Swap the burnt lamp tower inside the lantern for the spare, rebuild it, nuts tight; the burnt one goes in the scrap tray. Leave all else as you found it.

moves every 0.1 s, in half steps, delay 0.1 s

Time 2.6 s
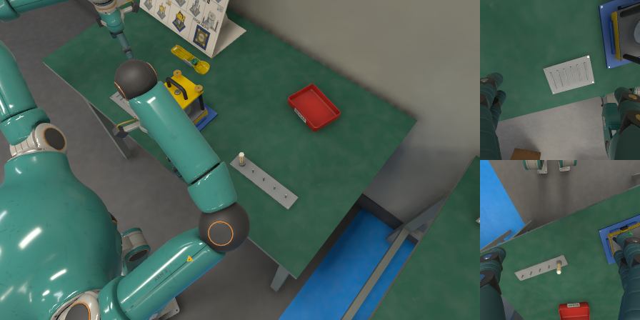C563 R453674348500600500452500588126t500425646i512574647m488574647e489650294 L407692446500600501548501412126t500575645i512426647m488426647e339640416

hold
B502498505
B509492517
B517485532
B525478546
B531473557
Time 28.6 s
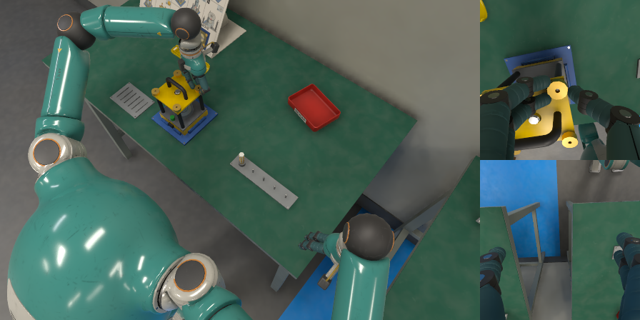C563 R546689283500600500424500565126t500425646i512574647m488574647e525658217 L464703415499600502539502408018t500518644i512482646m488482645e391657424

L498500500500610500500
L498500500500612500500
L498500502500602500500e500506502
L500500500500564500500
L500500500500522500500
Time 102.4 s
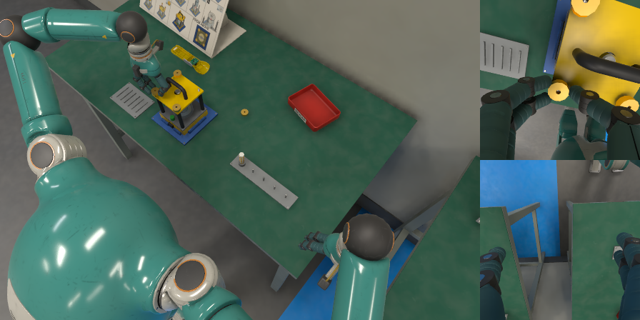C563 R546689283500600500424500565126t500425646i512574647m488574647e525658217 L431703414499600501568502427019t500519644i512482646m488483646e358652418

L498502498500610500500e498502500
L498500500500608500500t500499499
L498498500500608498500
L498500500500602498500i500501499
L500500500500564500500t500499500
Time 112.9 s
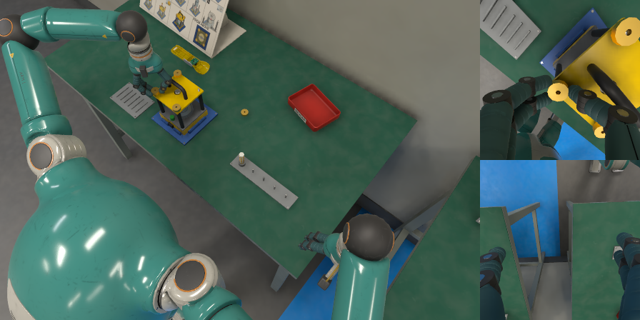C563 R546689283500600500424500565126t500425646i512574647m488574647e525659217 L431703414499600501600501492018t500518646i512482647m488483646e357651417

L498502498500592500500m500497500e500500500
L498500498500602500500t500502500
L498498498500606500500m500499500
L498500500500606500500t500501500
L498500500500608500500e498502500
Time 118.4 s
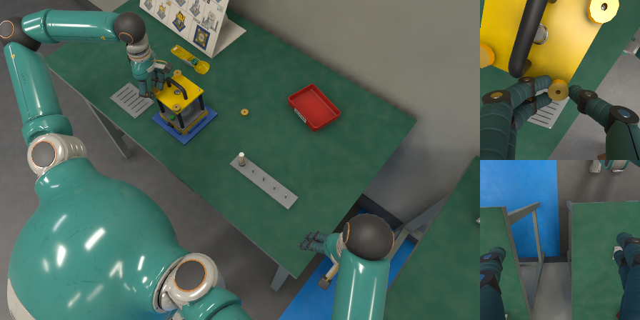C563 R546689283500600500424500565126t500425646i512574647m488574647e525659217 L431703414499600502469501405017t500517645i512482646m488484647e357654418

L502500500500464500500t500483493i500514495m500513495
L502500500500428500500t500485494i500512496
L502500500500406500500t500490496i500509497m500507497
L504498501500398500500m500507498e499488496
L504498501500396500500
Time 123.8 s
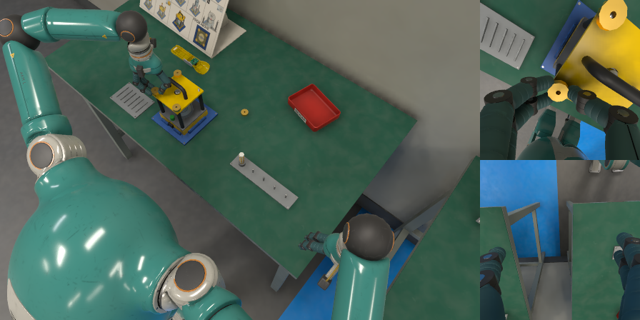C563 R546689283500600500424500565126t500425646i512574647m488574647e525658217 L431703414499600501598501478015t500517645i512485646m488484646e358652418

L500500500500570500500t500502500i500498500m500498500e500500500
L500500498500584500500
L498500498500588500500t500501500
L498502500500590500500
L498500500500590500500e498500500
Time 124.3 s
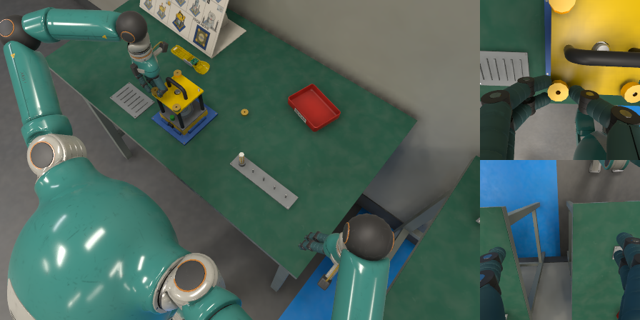C563 R546689283500600500424500565126t500425646i512574647m488574647e525659217 L431703414499600501554502416020t500519645i512482646m488482646e358653418

L498500500500590500500i500499500m500499500
L498500500500590498500t500501500i500498500
L498500500500588500500m500498500
L498500500500584500500
L500500500500552500500
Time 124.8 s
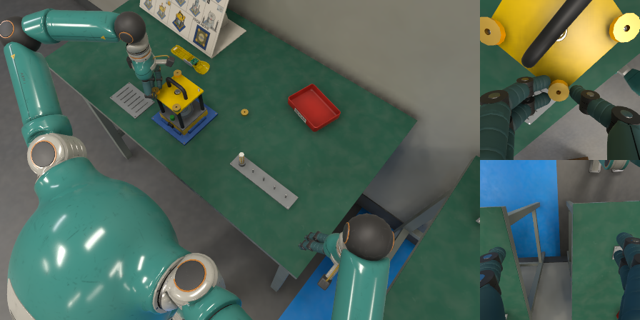C563 R546689283500600500424500565126t500425646i512574647m488574647e525658216 L431703414499600502482501402022t500520645i512480646m488481646e357654419

Lt500501500
hold
L500500500500500500500m500499501
Lt500501501e499492496
hold
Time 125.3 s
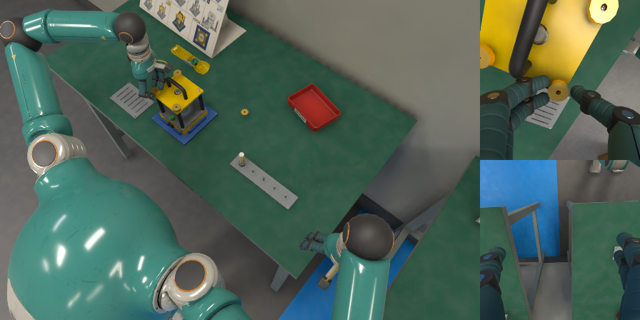C563 R546689283500600500424500565126t500425646i512574647m488574647e525658217 L431703414499600502467501406024t500521645i512480646m488480646e357654418

hold
Lt500496500i500503500m500505500
Lt500494500i500504501m500506500
L500500500500498500500
L500500500500492500500t500495500i500505500m500505500
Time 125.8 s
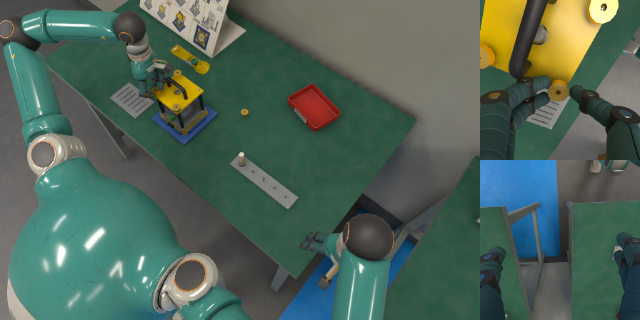C563 R546689283500600500424500565126t500425646i512574647m488574647e525659217 L431703414499600502467501405018t500518646i512482647m488483647e357653418

L500500500500462500500t500497499i500502499m500503499
L502500500500432500500t500491496i500506497m500507497
L502500500500416500500t500486494i500510496m500510496
L502500500500412500500t500487494
L502498500500412500500t500487495i500510497m500510497e501490496
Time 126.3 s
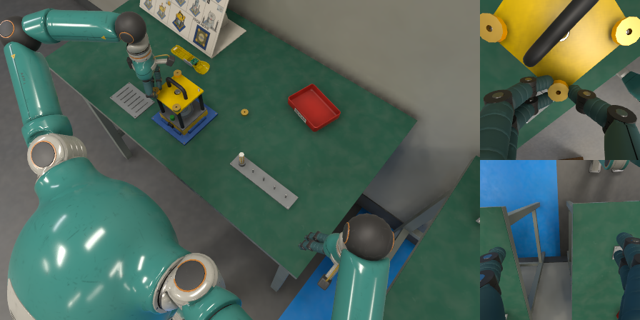C563 R546689283500600500424500565126t500425646i512574647m488574647e525659217 L431703413499600501527502404014t500516645i512485646m488485646e357653418

L502498500500410500500
L502498502500410500500t500486494m500510496
L502498502500412500500i500510496
L502500502500412500500t500485494i500511496m500511496
L500500502500416500500
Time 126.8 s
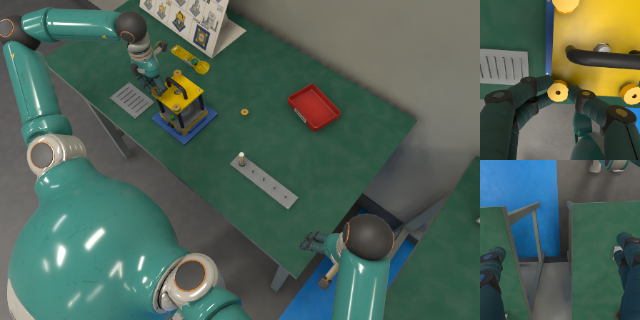C563 R546689283500600500424500565126t500425646i512574647m488574647e525659217 L431703414499600501586502449013t500516645i512485646m488486646e358652418

L500500500500448500500m500511496e499492496
L500500500500480500500
hold
hold
L500498500
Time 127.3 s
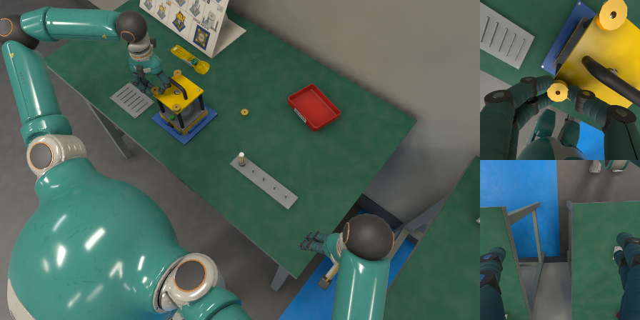C563 R546689283500600500424500565126t500425646i512574647m488574647e525659217 L431703414499600501598501479013t500515645i512485646m488485647e357651417

L500496500
L500494500
L500492500
L500492500
L500492500
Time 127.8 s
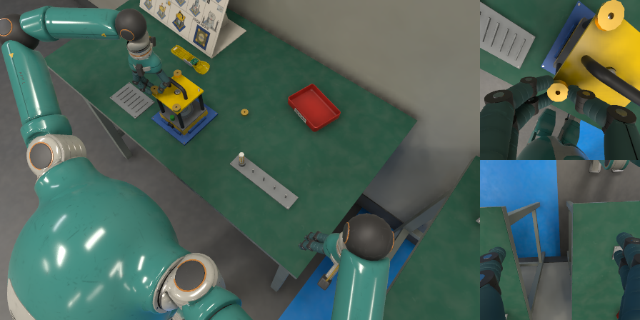C563 R546689283500600500424500565126t500425646i512574647m488574647e525659217 L431701414499600501598501479013t500515645i512485646m488485647e358651417

L500492500
hold
hold
hold
L500484500
L500466500
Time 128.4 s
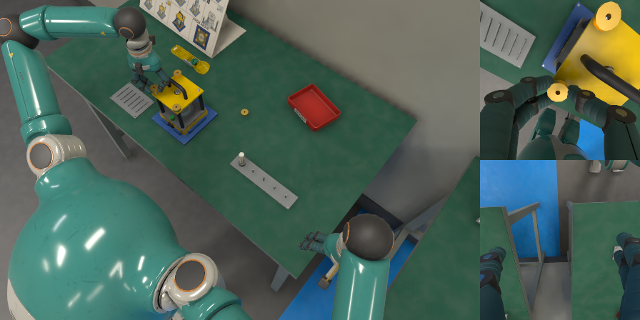C563 R546689283500600500424500565126t500425646i512574647m488574647e525659217 L431699414499600501598501479013t500515645i512485646m488485647e358650417

L505444505
L511430510
L522434517500502500500
L529454524500504500500
L532478527500512500500
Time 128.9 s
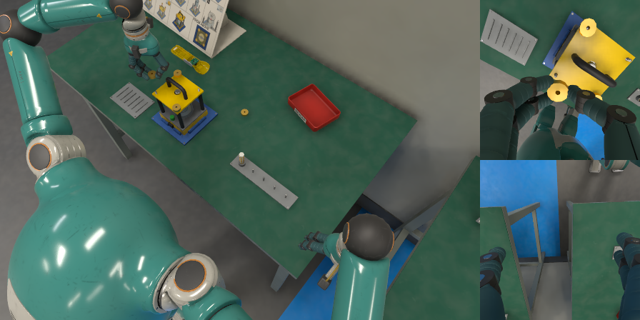C563 R546689283500600500424500565126t500425646i512574647m488574647e525659217 L436683418499600501597501477013t500515645i512485646m488485647e364646417

L534498529500524500500e534490503
L539516534500530500500
L545528539502534500500
L554544546502534500500
L559556549500534498500
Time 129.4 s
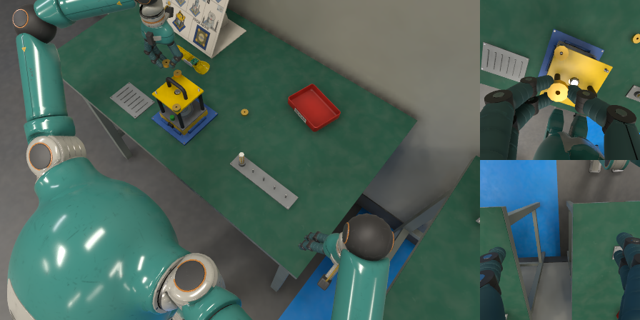C563 R546689283500600500424500565126t500425646i512574647m488574647e525659217 L447688428498600501588502452013t500515645i512485646m488485647e375646419

L557562549500534498500
L552562544502534498500
L545562537502534498500e541524510
L538562532500532498500e533520507
L530566527500520498500
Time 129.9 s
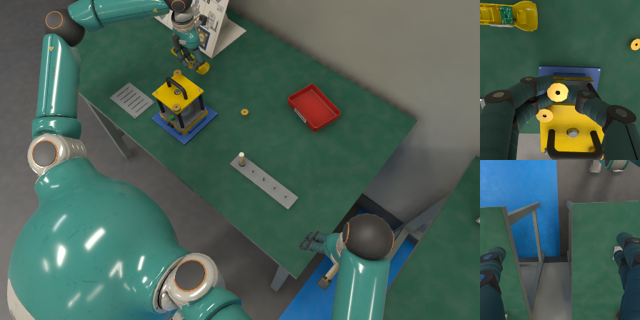C563 R546689283500600500424500565126t500425646i512574647m488574647e525658217 L460705439499600501568501427013t500515645i512485646m488485647e388653423

L527574524
L523578522
L518578517502500500500
L513574510
L507572505
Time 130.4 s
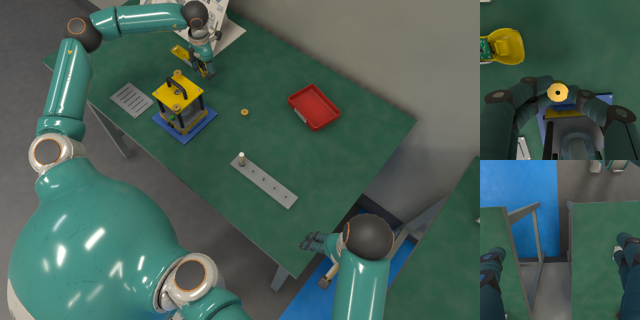C563 R546689283500600500424500565126t500425646i512574647m488574647e525658217 L466726444498600501565502424013t500515645i512485646m488485647e394662425

L504558503
L502540502
L500520500
hold
hold
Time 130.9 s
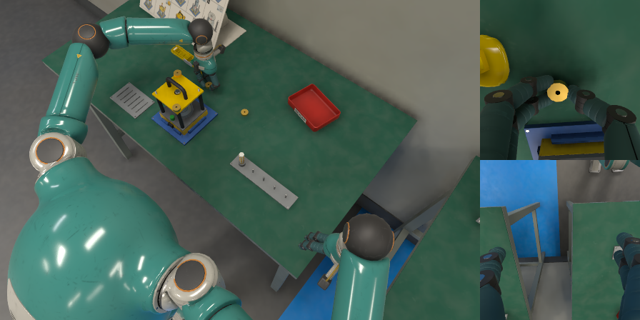C563 R546689283500600500424500565126t500425646i512574647m488574647e525658217 L467736445499600501565502424013t500515645i512485646m488485647e395666426

hold
L500502500
L500506500
L500510500
L500510500
L500500500
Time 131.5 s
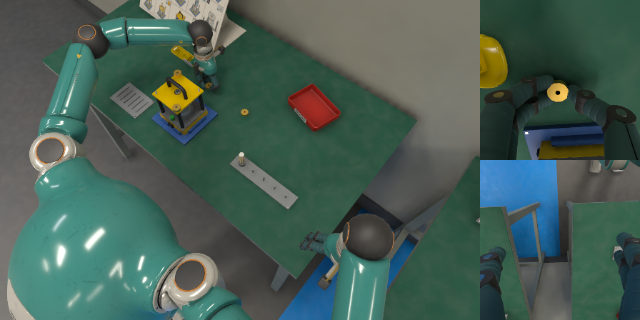C563 R546689283500600500424500565126t500425646i512574647m488574647e525658217 L466737445499600502565502424013t500515645i512485646m488486646e395667426

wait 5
Lt500487495i500510496m500510496
Lt500494498i500505498m500505498
L500498500t500501500i500499500m500499500
L500496500t500502500i500498500m500498500
L500484500t500503500i500497500m500497500
L500468500t500503500i500496500m500496500
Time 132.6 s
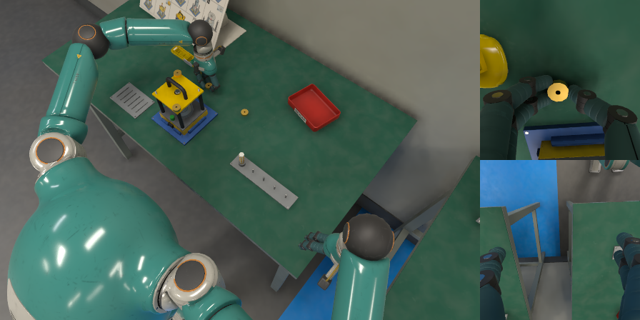C563 R546689283500600500424500565126t500425646i512574647m488574647e525658217 L466735445499600501565502424018t500518646i512482647m488483647e395666426

L496442497t500503500
L491422493m500497500
L485424490500506500500t500502500
L482436487500514500500
L476444484500526500500
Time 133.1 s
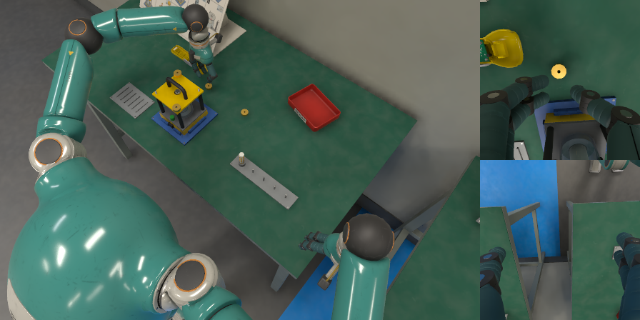C563 R546689283500600500424500565126t500425646i512574647m488574647e525658217 L464717443499600502561502421025t500521646i512479647m488479647e391659425

L473448480500534502500
L467444477500536502500e469476493
L462440472500538500500e463470490
L458438472500538500500
L460442472498536502500
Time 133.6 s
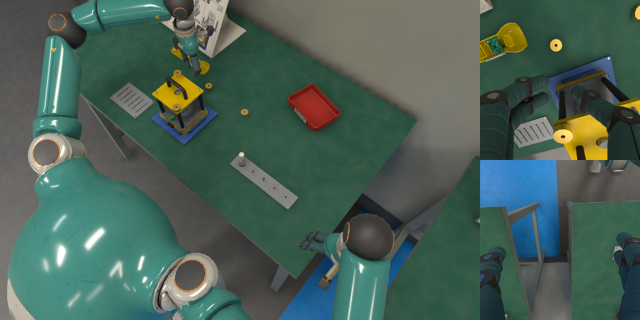C563 R546690283500600500424500565126t500425646i512574647m488574647e525658217 L455703437499600502534502406025t500522646i512479647m488479647e381653423

L465452477498536502500
L473464480500534500500
L478482485500522500500
L483502489500510502500
L491520493
